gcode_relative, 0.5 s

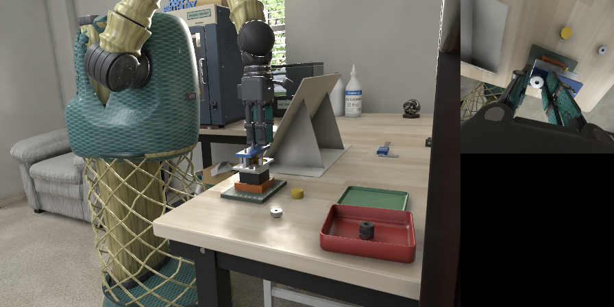R 561 -239 892, 0 0 -100, 1 -100 0, 30. Camera 902 -1020 1054, -47 85 -23, 88 47 -6

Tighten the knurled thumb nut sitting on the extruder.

G91 G1 X-0.4 Y-0.3 Z11.6 A-0.1 B0.1 C31.7 S30.2
